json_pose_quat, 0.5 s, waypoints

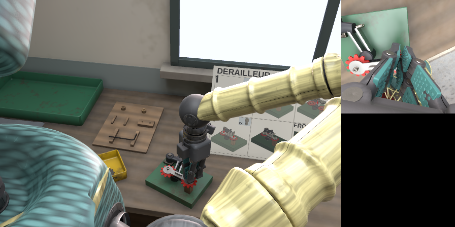R 546 -201 97, 0 0 -100, -76 -65 0, 6. Camera -182 -251 897, 77 12 -62, 15 -99 -1
{"arm": {"position": [0.546, -0.201, 0.097], "rotation": [0.001, -0.909, 0.416, 0.000], "gripper": 0.006}}

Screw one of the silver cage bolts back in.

{"arm": {"position": [0.533, -0.203, 0.098], "rotation": [-0.001, -0.602, 0.799, 0.000], "gripper": 0.000}}
